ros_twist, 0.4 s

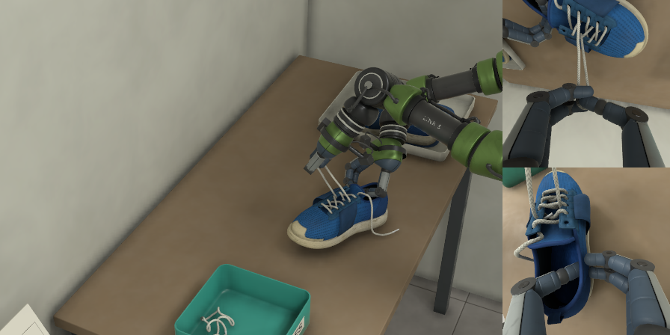R 489 16 58, 38 55 -74, 82 -57 0, 1, tips 0 -10 127, 12 6 129, -12 9 132. L 545 116 195, 46 -26 -85, 19 96 -20, 0, tips 0 -1 127, 12 0 130, -12 -1 131. Base. Camera 23 1437 1213, 37 -72 -59, -89 -45 -1

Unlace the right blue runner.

right_twist: {linear: {x: 0.000, y: 0.001, z: 0.000}, angular: {x: 0.00, y: 0.00, z: 0.00}}
right_gripper: {position: 0.000}
right_thumb: {thumb_x: 0.000, thumb_y: 0.000, thumb_z: 0.000}
right_index: {index_x: 0.000, index_y: 0.000, index_z: 0.000}
right_middle: {middle_x: 0.000, middle_y: 0.000, middle_z: 0.000}
left_twist: {linear: {x: -0.024, y: -0.013, z: -0.047}, angular: {x: 0.00, y: 0.00, z: 0.00}}
left_gripper: {position: 0.000}
left_thumb: {thumb_x: 0.000, thumb_y: 0.000, thumb_z: 0.000}
left_index: {index_x: 0.000, index_y: 0.000, index_z: 0.000}
left_middle: {middle_x: 0.000, middle_y: 0.000, middle_z: 0.000}
cmd_vel: {linear: {x: 0.000, y: 0.000}, angular: {z: 0.000}}
